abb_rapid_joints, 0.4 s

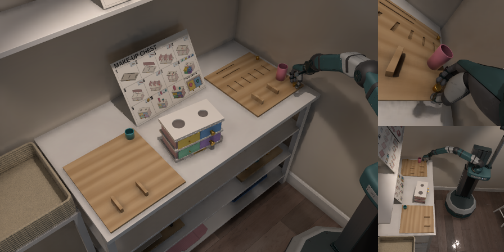R joints 105 74 52 18 0, -121 -738 811, 0 0 -100, -26 -97 0, 32, tips 15 23 124, 23 70 125, 7 70 125. Torso joints 653. Base. Camera 955 302 1980, -30 -62 -73, -90 43 0
MoveAbsJ [104.9,73.7,51.8,17.6,0.3], vmax, fine, tool0;
g_MoveTo 31.8;
Set_thumb [15.1,23.4,124.4];
Set_index [23.4,70.2,125.1];
Set_middle [6.6,70.3,125.1];
Set_torso [653.0];
Set_base [0.0,0.0,0.0];

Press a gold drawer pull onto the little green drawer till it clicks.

MoveAbsJ [104.9,73.8,51.7,17.5,0.3], vmax, fine, tool0;
g_MoveTo 23.2;
Set_thumb [15.1,28.4,124.4];
Set_index [23.4,66.2,125.1];
Set_middle [6.6,65.4,125.1];
Set_base [-0.1,0.0,0.0];
